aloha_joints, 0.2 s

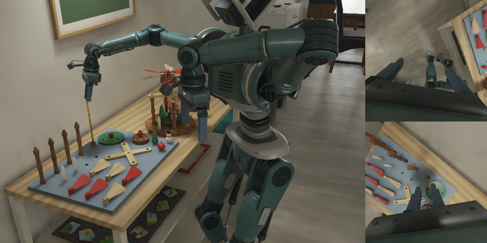R joints 100 67 -106 78 -86 70 7, 533 -470 1024, 23 2 -97, 7 -100 0, 25. L joints -17 127 33 127 -55 78 -131, 328 256 1158, 0 0 -100, 0 -100 0, 110. Torso joints 462. Base. Camera 680 1113 1613, -32 -85 -42, -93 36 -3
[-0.298, 2.219, 0.572, 2.217, -0.960, 1.353, -2.280, 1.00, 1.747, 1.170, -1.858, 1.364, -1.506, 1.227, 0.120, 0.23, 0.462, 0.000, 0.000, 0.000]

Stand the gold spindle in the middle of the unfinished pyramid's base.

[-0.297, 2.218, 0.571, 2.218, -0.960, 1.353, -2.280, 1.00, 1.698, 1.167, -1.866, 1.367, -1.514, 1.171, 0.127, 0.23, 0.462, 0.000, 0.000, 0.000]
